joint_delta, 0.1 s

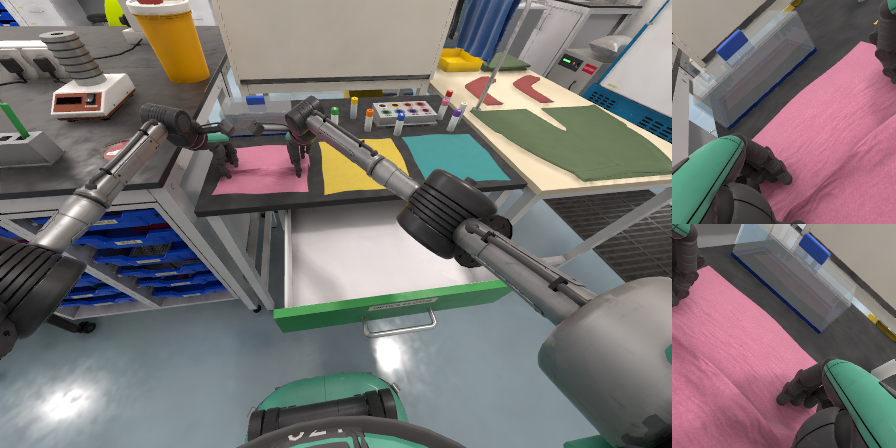R joints 76 -2 -54 43 32 -61 31, 708 21 836, -1 4 -100, 99 14 0, 53, tips 15 16 127, 20 79 127, 4 88 125, -13 94 122, -27 95 107. L joints 69 26 -46 59 47 -61 11, 714 210 836, -1 -4 -100, -99 16 0, 42, tips 15 -24 126, 20 -75 127, 4 -87 125, -12 -94 122, -27 -94 107. Torso joints 208. Base. Head -8 42. Camera 148 -12 1250, 62 -10 -78, -14 -99 2

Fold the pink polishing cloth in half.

R500495499488498511498482t501501496i500505498m500501500r500499500l500499501 L498497500493499511497529t501527497i501482498m500494500r500501500l500500500
